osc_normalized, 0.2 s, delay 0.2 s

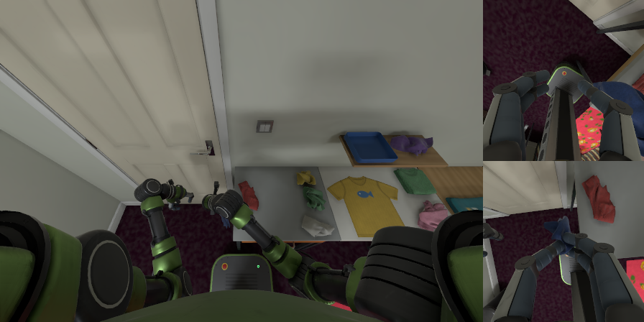R 383 114 1062, 38 0 -93, -2 -100 -1, 0, tips 0 -5 145, 12 7 146, -12 7 147. L 398 296 1002, 0 0 -100, 45 -90 0, 43, tips 0 31 145, 12 -29 146, -12 -30 146. Base. Head 0 55. Camera 105 2 1798, 57 0 -82, 0 -100 0

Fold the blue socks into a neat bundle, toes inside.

[-0.004, -0.150, -0.032, 0.000, 0.011, -0.001, 1.00, 0.000, 0.000, 0.000, 0.000, 0.000, 0.000, 0.000, 0.000, 0.000, -0.012, -0.039, -0.017, -0.015, 0.003, 0.000, 0.55, 0.000, -0.026, -0.006, 0.000, 0.017, -0.003, 0.000, 0.023, -0.003, 0.000, 0.000, 0.000, 0.000, 0.000]
